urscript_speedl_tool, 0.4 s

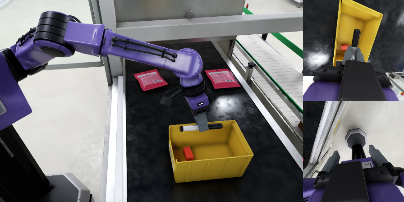R -362 290 292, 0 100 0, -63 0 -77, 94. L 146 502 464, 28 94 -18, 12 -22 -97, 16. Camera 675, -2 65 76, 100 3 0

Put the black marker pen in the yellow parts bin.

speedl(in_tool([0.000, 0.000, 0.000, 0.00, 0.00, 0.00]), a=5) # right
rq_move(0) # right
speedl(in_tool([-0.005, 0.022, 0.010, -0.02, -0.01, 0.00]), a=5) # left
rq_move(255) # left
